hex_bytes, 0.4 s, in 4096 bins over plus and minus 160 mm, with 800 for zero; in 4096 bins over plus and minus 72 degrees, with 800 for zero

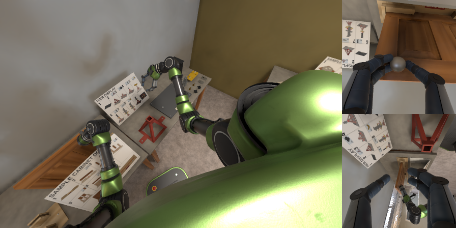R -169 588 571, -55 77 -31, 73 27 -63, 36, tips 0 -27 146, 12 26 146, -12 26 147. L -491 675 252, -50 79 35, -60 -2 -80, 21, tips 0 20 145, 12 -20 146, -12 -17 145. Base. Camera 960, 0 86 52, 100 0 0

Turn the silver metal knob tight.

800800800800800800B778008008008008008008008008007FA7F57F66EB8008D2F3C8007F1800800800800800800800800800800
